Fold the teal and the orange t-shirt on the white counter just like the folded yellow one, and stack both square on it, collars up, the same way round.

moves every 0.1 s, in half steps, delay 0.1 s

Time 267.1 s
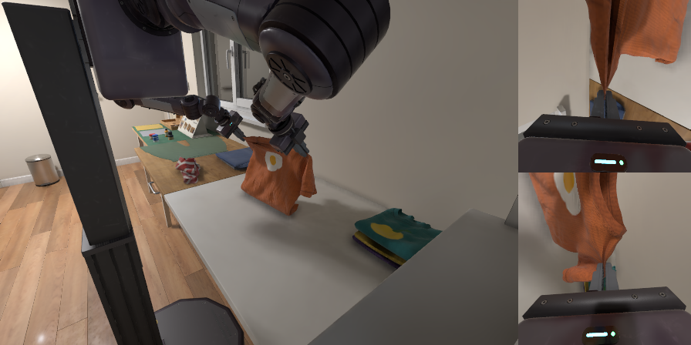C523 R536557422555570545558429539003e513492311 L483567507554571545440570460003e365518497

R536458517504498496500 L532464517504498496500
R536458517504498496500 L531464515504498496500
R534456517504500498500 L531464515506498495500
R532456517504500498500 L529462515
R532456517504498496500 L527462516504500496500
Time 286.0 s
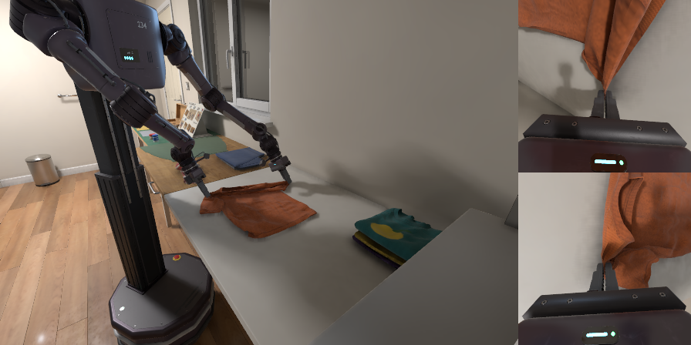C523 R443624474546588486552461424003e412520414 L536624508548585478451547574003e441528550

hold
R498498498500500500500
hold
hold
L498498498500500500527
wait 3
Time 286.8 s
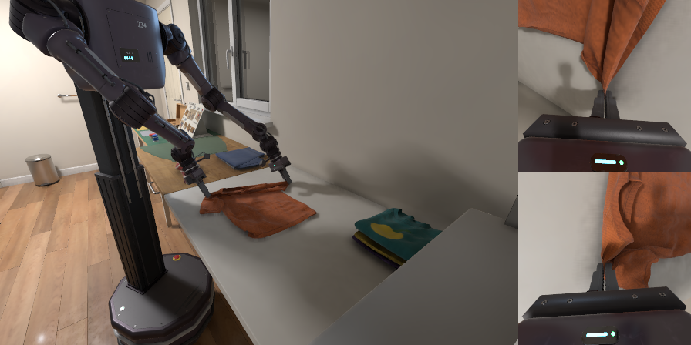C523 R443624473546588486551461423003e412520413 L536625508548585478451547574003e441528550

hold
R498500500
hold
hold
hold
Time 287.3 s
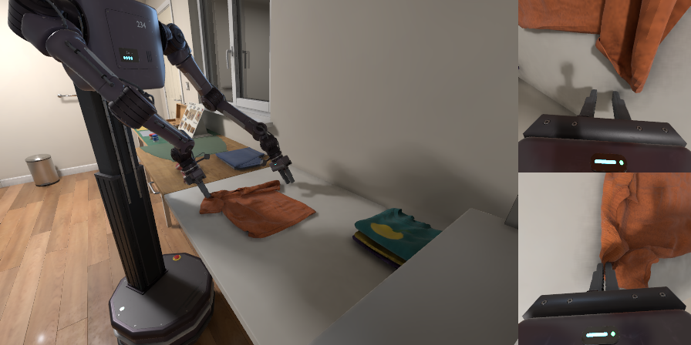C523 R443624473546588486551461423003e412520413 L537623506549584476452549573028e441528550

hold
hold
L482494526509500505516
L477480538513498509500
L481464534511498509500
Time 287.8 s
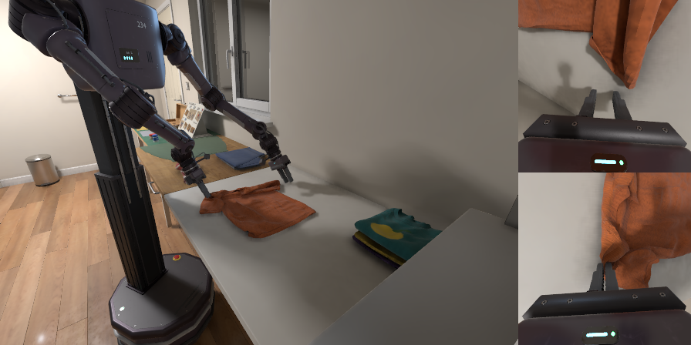C523 R443624473546588486551461423003e412520413 L535622510547586479451545574030e440528552

L482458526511500507500
L480458520511502507500
L479458514509500509500
L477460512509500509500
L475458510509502509500
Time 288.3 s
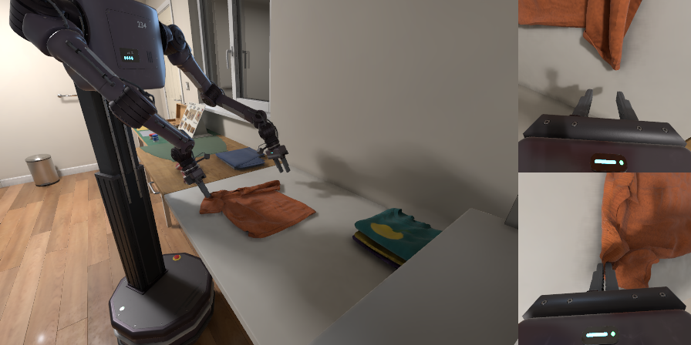C523 R443624473546588486551461423003e412520413 L531612516540591488447534578044e438524561

L472456506507502509500e497496508
L474460502507500509500
L482474500
L492490499502500502500
hold
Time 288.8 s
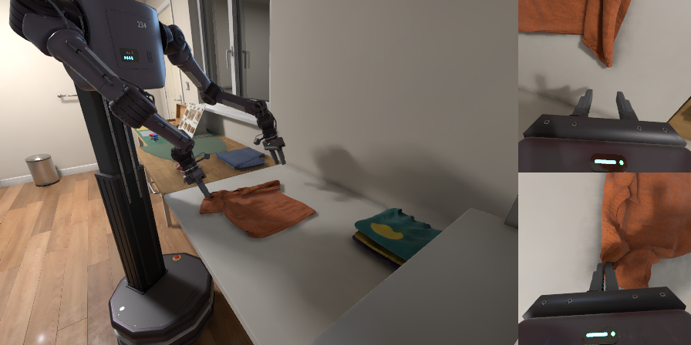C523 R443624474546588486551461423003e412520413 L525603517534594493446526580044e437523564

hold
L498498500
hold
L489498491502500502503
L476498476503502506500
L467498463503502508500
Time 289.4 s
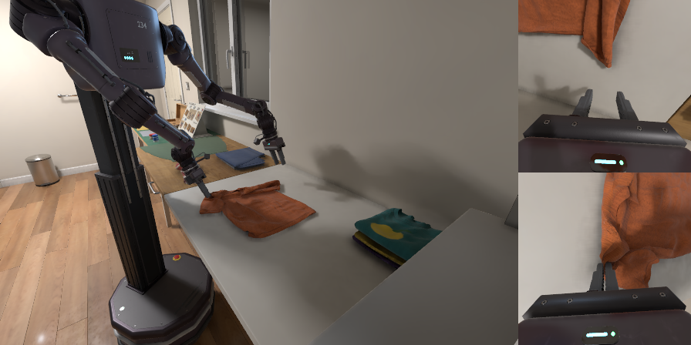C523 R443624474546588486551461423003e412520413 L525603517533594493446525580044e437523564

L464500461505500508500
L463502463505500508500
L463502463505502510500
L463502465505502510500
L461502465505502508500
